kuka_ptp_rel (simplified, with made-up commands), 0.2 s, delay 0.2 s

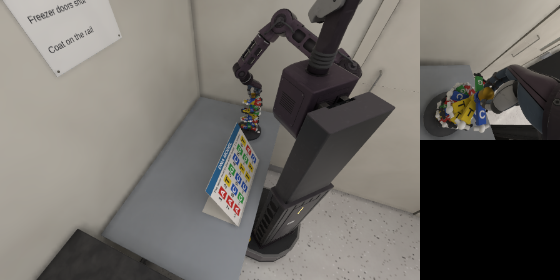R joints 114 -10 -146 94 121 -71 173, 425 -44 1064, -1 0 -100, -14 -99 0, 19, tips 12 23 104, 21 55 105, 4 55 105, -9 36 47, -18 35 43. Torso joints 836. Base. Camera -348 507 1752, 62 -22 -76, -38 -92 -5

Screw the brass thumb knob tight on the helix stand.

PTP_REL {A1 0.01, A2 0.10, A3 0.08, A4 0.12, A5 -0.11, A6 -0.02, A7 0.10}
GRIP(34.4)
SET_thumb({thumb_x 0.3, thumb_y -5.5, thumb_z 0.2})
SET_index({index_x -0.5, index_y 6.0, index_z -0.3})
SET_middle({middle_x 0.4, middle_y 6.4, middle_z -0.1})
SET_ring({ring_x -0.3, ring_y -0.3, ring_z 2.4})
SET_little({little_x -0.4, little_y 0.0, little_z 1.5})
